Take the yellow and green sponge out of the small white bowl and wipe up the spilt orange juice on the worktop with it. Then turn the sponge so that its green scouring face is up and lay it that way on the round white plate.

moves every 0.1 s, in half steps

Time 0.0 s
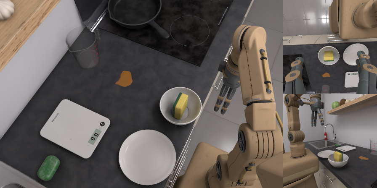C562 R551688354500600500454500411106t500437622i510562623m490562623e552650304

R499500502
R497502503500494500500
R495506505499486498500
R490512509499472498500
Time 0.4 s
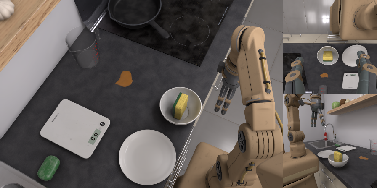C562 R550689354501600500460500408106t500437622i510562623m490562623e552650304

R485518512499456496500
R479526516498438494500
R476532519498424494500
R472534520500416494500
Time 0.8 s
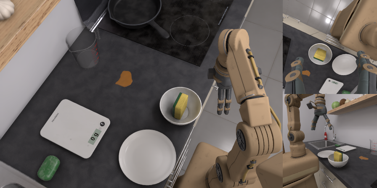C562 R546695357505600500509500400106t500437622i510562623m490562623e551650306

R472534518502412493500
R472536518503412495500
R472536520503412495500
R472536520505412495500
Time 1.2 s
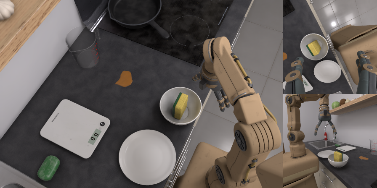C562 R540703361508600506569499428106t500437622i510562623m490562623e551650307

R472534520507412496500
R474534517508412498500
R474536517506410498500
R474536519506410498500
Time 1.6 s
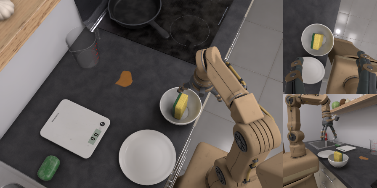C562 R534711365502599515599499487106t500437622i510562623m490562623e551650307

R474534519508412500500
R474534519509412502500
R476536519507412504500
R475538521505412505500
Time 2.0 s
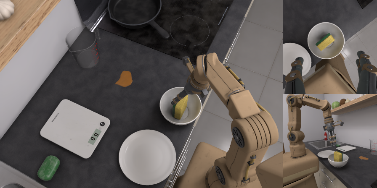C562 R528719369490598517586500551106t500437622i510562623m490562623e550650309

R475540521505412505500
R478542518505424505500
R481546515503440505500
R487542512503462503500
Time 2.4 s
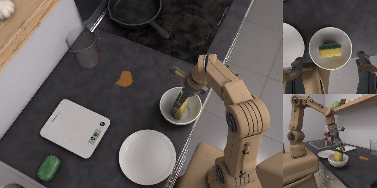C562 R523728372479597512549500587106t500437622i510562623m490562623e548652317

R491530506
R497518503
R498508501500500500500
hold
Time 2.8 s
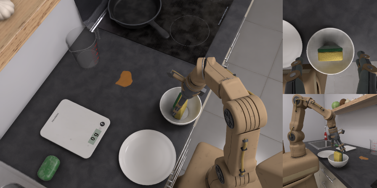C562 R523732372478597512546500589106t500437622i510562623m490562623e547653320

hold
hold
hold
hold
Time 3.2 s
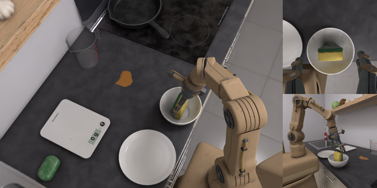C562 R523732372478597512546500589106t500437622i510562623m490562623e547653320

R499500504
hold
hold
R499502502
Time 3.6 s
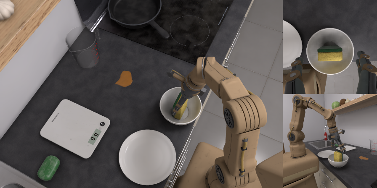C562 R523732373478597512546500589106t500437622i510562623m490562623e547653320

R497514503t500506500i500494500m500494500
R495530505499500498500t500512500i500489500m500489500
R493542506t500511500i500489500m500489500
R493548506498498499500t500510499i500490499m500490499
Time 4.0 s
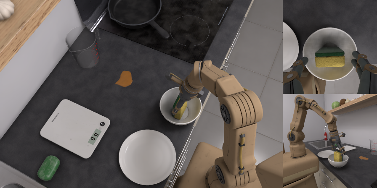C562 R522739373479597511546500589089t500448623i510551624m490551624e546654324

R495542505t500507499i500489499m500489499
R497528505499500498500t500506500i500489500m500489500
R499514502t500505500i500488500m500488500
R499504502t500506500i500488500m500488500
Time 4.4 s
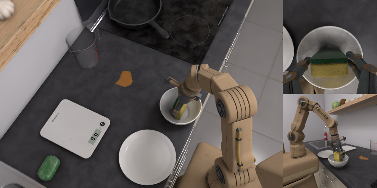C562 R521744374480597510546500589069t500455622i510538623m490538623e545656328

Rt500507500i500488500m500488500
Rt500508500i500490500m500489500
Rt500509500i500495500m500495500
Rt500510500i500495500m500495500
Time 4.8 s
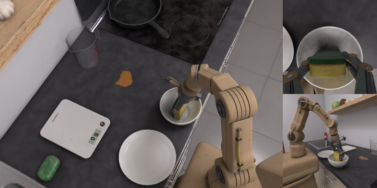C562 R521744374480597510546500589054t500461622i510529623m490531623e545656328

Rt500511500m500495500
Rt500501500i500498500m500498500
Rt500505499i500494499m500493499
Rt500510498i500490498m500489498
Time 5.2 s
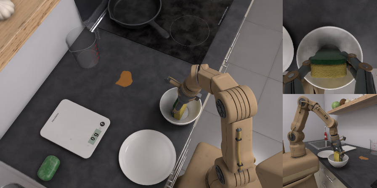C562 R521744374480597510546500589050t500464622i510527623m490530624e545656328

Rt500513498i500489498m500488498
Rt500512498i500490498m500488498
Rt500511499i500491499m500488498
Rt500511499i500492499
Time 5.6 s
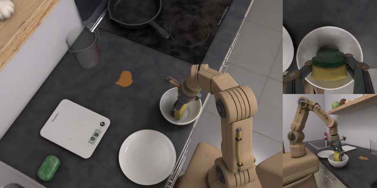C562 R521744374480597510546500589037t500471621i510520622m490524623e545656328

Ri500492499m500489498
Rt500508499i500494499m500491498
R499498502t500504500i500497500m500493499
R499490502t500503500i500498500m500494499
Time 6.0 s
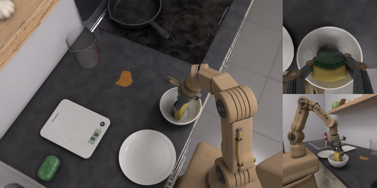C562 R521743374480597510546500589035t500472622i510518623m490523623e545656328

R501480502t500502500i500499500m500495500
R500460500t500502500
R497442503501500502500i500499499m500495499
R482432517503500505500t500503500
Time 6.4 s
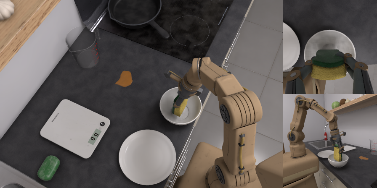C562 R521733374479597511546500589039t500469623i510520623m490524624e546654323

R463432533505498511500m500495499
R443450550507496517500i500498500
R430472562510496522500
R423492568513498524500t500505499
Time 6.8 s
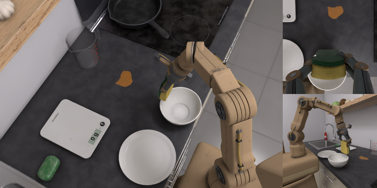C562 R508724385466593516544500590041t500468623i510522624m490525624e544655327

R420504571513498526500m500494499
R422516571513496526500
R424526570513496526500i500496499
R425536568513498526500t500506499
